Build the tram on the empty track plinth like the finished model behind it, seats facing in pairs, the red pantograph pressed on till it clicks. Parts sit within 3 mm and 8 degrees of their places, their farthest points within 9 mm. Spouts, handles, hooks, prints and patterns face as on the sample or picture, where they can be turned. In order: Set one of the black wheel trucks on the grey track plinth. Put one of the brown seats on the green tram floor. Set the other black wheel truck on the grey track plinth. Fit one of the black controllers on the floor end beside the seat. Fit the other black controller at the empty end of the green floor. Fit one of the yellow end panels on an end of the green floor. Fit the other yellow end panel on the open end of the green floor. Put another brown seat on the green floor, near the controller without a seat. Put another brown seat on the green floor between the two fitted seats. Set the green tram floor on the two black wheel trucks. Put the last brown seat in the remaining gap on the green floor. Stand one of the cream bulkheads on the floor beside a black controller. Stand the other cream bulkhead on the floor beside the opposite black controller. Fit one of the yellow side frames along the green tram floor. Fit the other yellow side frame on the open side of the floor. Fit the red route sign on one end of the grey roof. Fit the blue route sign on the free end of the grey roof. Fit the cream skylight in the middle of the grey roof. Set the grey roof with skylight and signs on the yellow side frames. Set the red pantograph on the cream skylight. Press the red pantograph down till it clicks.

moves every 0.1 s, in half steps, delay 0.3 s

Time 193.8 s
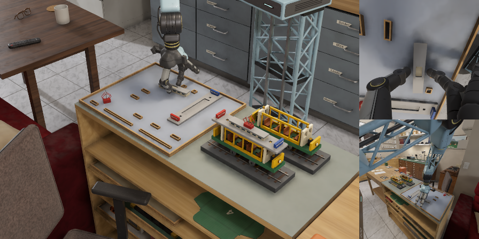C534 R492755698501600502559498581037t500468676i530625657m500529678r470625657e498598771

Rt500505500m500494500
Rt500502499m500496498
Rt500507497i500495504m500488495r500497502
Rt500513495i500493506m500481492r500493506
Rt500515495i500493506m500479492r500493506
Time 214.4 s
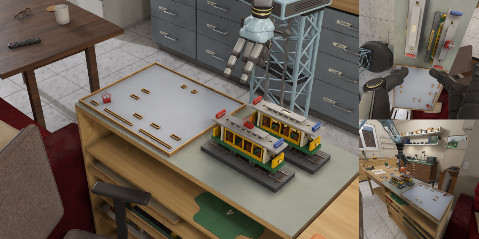C534 R560687614496600500439498421052t500461675i530624657m500536678r470624657e582574720

R393518549500478500500
R393524549500476500500
R395524549500476500500
R395526549500478498500
R395528549498478498500
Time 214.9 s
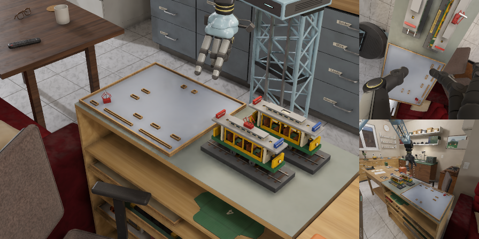C534 R531690628496600499458498409052t500461675i530624657m500536678r470624657e568571727

R395532549498478500500
R397532549500478500500
R397532547500478500500
R395534547500478500500
R395532549498478500500
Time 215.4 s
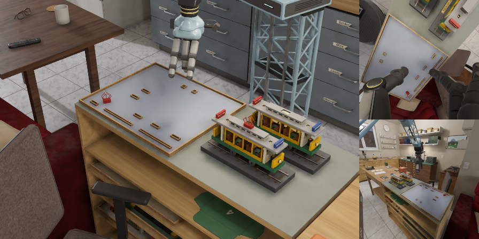C534 R504697641497600498478497403052t500461675i530624657m500536678r470624657e552573733

R397532549500478500500
R397532547500476500500
R397534547500476500500
R397534549498478500500
R399536549498478500500
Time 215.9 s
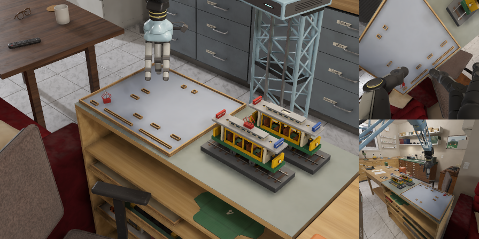C534 R478706654498600498498497400052t500461675i530624657m500536678r470624657e535579738

R399540547498478500500
R402546545500478500500
R404552545500478500500
R408558543500480500500
R414566541500484500500
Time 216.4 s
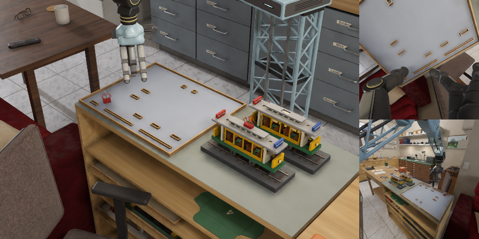C534 R452715666499600497519497402052t500461675i530624657m500536678r470624657e518590744

R426572535500488500500
R446572525
R464566516
R482550508
R492534504
